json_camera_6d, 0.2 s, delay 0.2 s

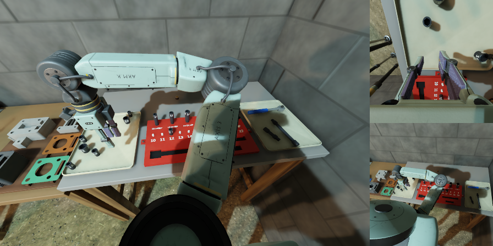R -259 54 468, 1 69 73, -13 -72 68, 35. Base. Camera 460, 0 -69 -73
{"arm": {"position": [-0.259, 0.054, 0.468], "rotation": [-0.991, 0.103, -0.085, -0.133, -0.718, 0.683], "gripper": 0.035}, "base": [0.000, 0.000, 0.000]}

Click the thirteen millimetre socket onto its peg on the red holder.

{"arm": {"position": [-0.332, 0.075, 0.463], "rotation": [-0.991, 0.099, -0.089, -0.133, -0.721, 0.680], "gripper": 0.035}, "base": [0.000, 0.000, 0.000]}
